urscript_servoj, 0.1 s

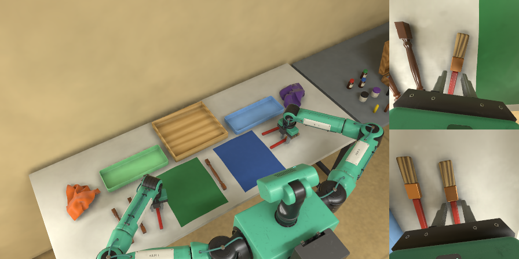R joints 94 70 -101 104 -90 83 -60, 541 -431 19, -1 0 -100, -100 -8 1, 36. L joints 90 70 -96 119 87 -85 36, 488 355 26, 0 0 -100, -22 -98 0, 36. Torso joints 559. Base. Camera -326 536 1566, 58 -28 -77, -46 -89 -2
servoj([1.6430, 1.2233, -1.7641, 1.8201, -1.5761, 1.4481, -1.0515]) # right
rq_move(171) # right
servoj([1.5771, 1.2201, -1.6708, 2.0687, 1.5252, -1.4860, 0.6273]) # left
rq_move(171) # left
set_torso([0.559])
set_base([0.000, 0.000, 0.0000])

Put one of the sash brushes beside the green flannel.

servoj([1.6363, 1.2235, -1.7662, 1.8203, -1.5806, 1.4408, -1.0509]) # right
set_base([0.000, 0.000, -0.0004])
